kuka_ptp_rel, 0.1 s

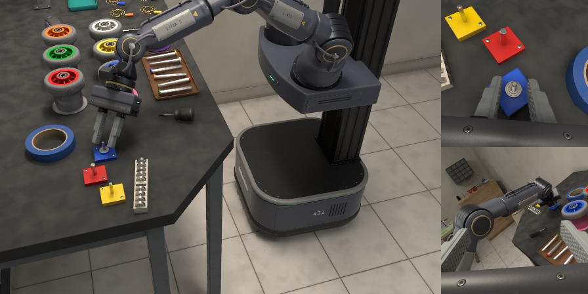R joints -14 -7 -5 119 77 52 97, 394 -41 301, 39 92 -7, 82 -38 -43, 110. L joints -6 59 -39 46 -25 45 -122, 730 449 39, 40 58 -71, 82 -57 0, 30. Torso joints 346. Camera 675 1348 772, -18 -73 -66, -97 24 1

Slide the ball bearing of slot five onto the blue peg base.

L: PTP_REL {A1 -1.86, A2 -1.97, A3 -0.24, A4 1.26, A5 -0.51, A6 1.38, A7 -0.12}
L: GRIP(48.1)
